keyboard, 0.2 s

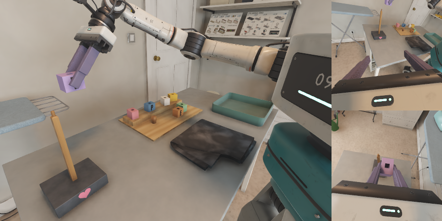R -262 130 442, -41 77 -50, -78 0 63, 40. L -17 203 -67, -27 50 82, 81 -33 47, 128. Base. Camera 1254, 1 44 90, 100 -2 0

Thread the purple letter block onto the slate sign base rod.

R> a3 s21 x14
